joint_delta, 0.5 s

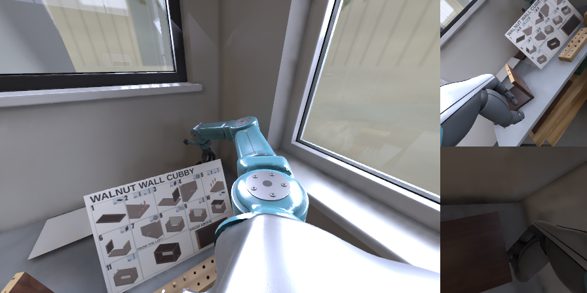R joints 91 84 -103 58 85 -82 78, 324 -690 867, -10 45 -89, -29 -87 -40, 0, tips 21 44 80, 17 48 125, 6 44 74. L joints 60 39 -38 121 71 -88 5, 449 122 995, -1 0 -100, -54 84 1, 7, tips 15 -31 124, 16 -63 126, 7 -44 75. Torso joints 280. Base. Head -75 29. Camera 102 -88 1361, 22 -85 -49, -97 -26 0

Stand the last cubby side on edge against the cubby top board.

R556462533556412366570500t500500500i501495499m500500500 L500500500500500500500499t500500500i499499500m500500500 B500500500
